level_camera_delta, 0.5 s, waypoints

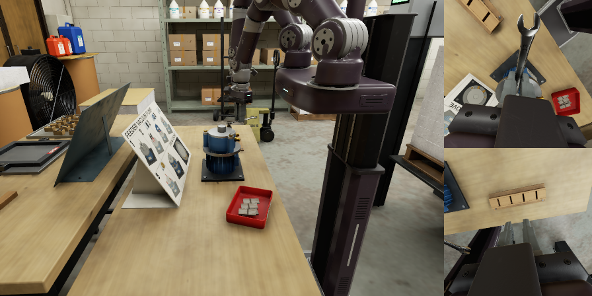R 66 303 1301, -1 100 0, -3 0 100, 20. L 74 336 1085, -1 100 -2, 63 -1 -77, 12. Base. Camera 534, 0 40 92, 100 1 0

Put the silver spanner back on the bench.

R500500500 L496479455500480500488 B500500500
